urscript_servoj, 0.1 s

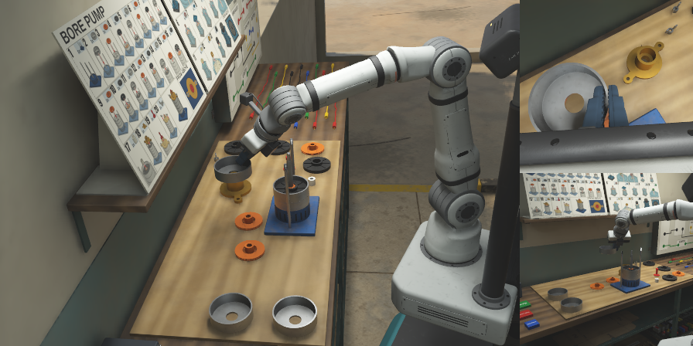R joints -43 5 97 -35 54 -119, 526 293 194, 64 -3 -77, -6 -100 0, 5. Torso joints 280. Base. Camera -178 1279 871, 48 -71 -51, -86 -51 -9
servoj([-0.7504, 0.0847, 1.6958, -0.6129, 0.9338, -2.0687])
rq_move(244)
set_torso([0.280])
set_base([0.000, 0.000, 0.0000])

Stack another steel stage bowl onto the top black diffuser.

servoj([-0.7610, -0.0135, 1.7219, -0.6052, 1.0233, -2.0656])
rq_move(254)
